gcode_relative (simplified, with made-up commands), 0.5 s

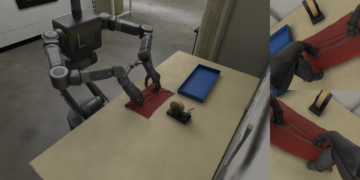R 595 -71 819, -3 17 -99, 100 0 -3, 55, tips 15 12 124, 24 82 125, 6 82 125, -10 40 66, -22 39 60. L 598 81 819, -3 -17 -99, -100 0 3, 55, tips 15 -12 124, 24 -82 126, 6 -82 125, -10 -40 66, -21 -39 59. Base. Camera 1105 -717 1592, -48 60 -64, 78 63 0

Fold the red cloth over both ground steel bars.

T1 G91 G1 X-1.1 Y-0.3 Z-3.0 A0.3 B-2.3 C0.0 S29.7
T1 M100 (thumb) 0.0 6.8 0.6
T1 M100 (index) 0.0 -10.0 0.0
T1 M100 (middle) 0.1 -7.7 -0.2
T2 G91 G1 X0.0 Y-0.3 Z-2.9 A-0.3 B-2.2 C0.0 S29.3
T2 M100 (thumb) 0.5 -7.4 0.0
T2 M100 (index) 0.0 11.1 -0.1
T2 M100 (middle) 0.1 7.6 0.6
